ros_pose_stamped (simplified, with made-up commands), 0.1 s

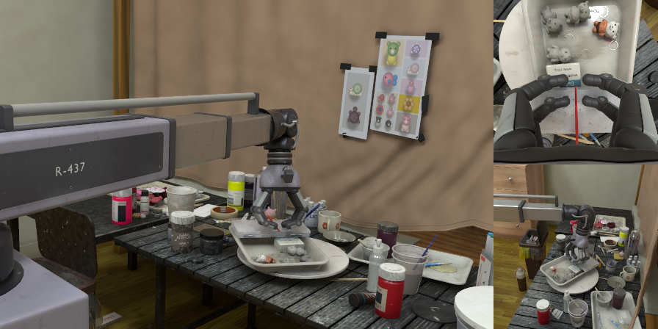R 787 108 76, -14 -19 -97, -80 60 0, 18, tips 19 -17 131, 18 17 131, -18 17 130, -18 -17 131. Camera -127 -582 455, 74 65 -20, 67 -74 5
pose: {position: {x: 0.7873, y: 0.1082, z: 0.0759}, orientation: {x: 0.446, y: -0.887, z: 0.055, w: 0.109}}
gripper: {position: 0.0180}
thumb: {thumb_x: 0.0186, thumb_y: -0.0171, thumb_z: 0.1310}
index: {index_x: 0.0184, index_y: 0.0169, index_z: 0.1308}
middle: {middle_x: -0.0184, middle_y: 0.0168, middle_z: 0.1304}
ring: {ring_x: -0.0184, ring_y: -0.0170, ring_z: 0.1305}

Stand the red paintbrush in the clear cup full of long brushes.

pose: {position: {x: 0.8077, y: 0.1354, z: 0.0832}, orientation: {x: 0.443, y: -0.881, z: 0.075, w: 0.151}}
thumb: {thumb_x: 0.0186, thumb_y: -0.0164, thumb_z: 0.1310}
index: {index_x: 0.0184, index_y: 0.0170, index_z: 0.1307}
middle: {middle_x: -0.0184, middle_y: 0.0167, middle_z: 0.1306}
ring: {ring_x: -0.0184, ring_y: -0.0167, ring_z: 0.1308}
